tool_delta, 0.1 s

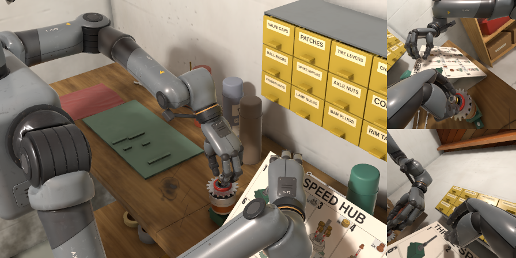R 149 649 816, 16 56 81, 8 -83 55, 12, tips 17 32 124, 25 61 124, 6 61 124, -14 61 121. L 31 738 932, 0 100 1, -61 -1 79, 21, tips 17 -28 123, 25 -66 125, 6 -65 125, -13 -40 66. Base. Camera 1780, -3 54 84, 100 5 0

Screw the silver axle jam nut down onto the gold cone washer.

R499500500500500500500t500500500i500500500m500499500r500500500 L501498501501501458501t500500500i500500500m500500500r500500500 B500500500
